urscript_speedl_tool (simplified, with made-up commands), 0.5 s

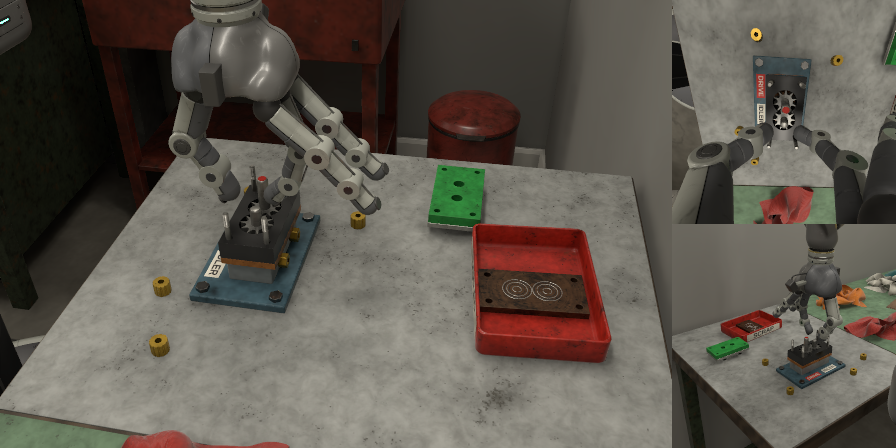R -95 400 599, 2 100 0, 98 -2 -20, 25, tips 0 -26 176, 30 122 160, 0 23 178, -30 124 158. Base. Camera 512, -2 60 80, 100 3 0

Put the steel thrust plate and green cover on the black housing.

speedl(in_tool([0.000, 0.000, -0.039, 0.02, -0.01, 0.00]), a=5)
rq_move(215)
set_thumb([0.000, 0.003, 0.000])
set_index([0.000, 0.000, 0.000])
set_middle([0.000, 0.000, 0.000])
set_ring([0.000, 0.000, 0.000])
set_base([0.000, 0.000, 0.000])
